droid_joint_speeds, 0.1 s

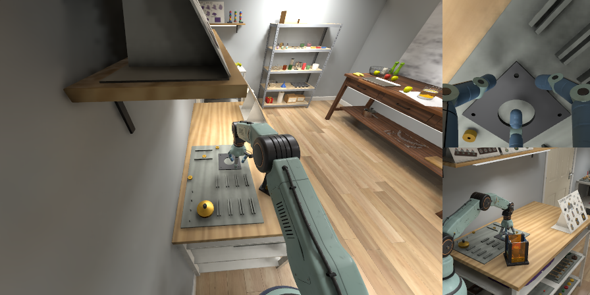R joints -5 60 54 -1 62 -97, 662 59 43, 0 -1 -100, -22 98 -1, 58, tips 0 -38 146, 32 18 146, -31 18 146. Torso joints 312. Base. Head -5 41. Camera 53 203 712, 75 -6 -66, -8 -100 0

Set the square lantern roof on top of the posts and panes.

[0.00, 0.11, -0.04, 0.00, -0.07, 0.00, 0.55, 0.000, 0.000, 0.000, 0.000, 0.000, 0.000, 0.000, 0.000, 0.000, 0.000, 0.000, 0.000, 0.00, 0.00, 0.00]
